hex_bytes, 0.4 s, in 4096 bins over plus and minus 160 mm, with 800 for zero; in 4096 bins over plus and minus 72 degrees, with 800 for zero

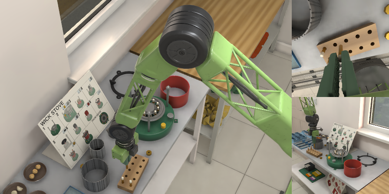R -69 1352 851, 0 100 0, 50 0 86, 7. Base. Camera 1445, 0 75 66, 100 0 0

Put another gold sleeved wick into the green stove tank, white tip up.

96BC1B69F8028017DFF51800800800
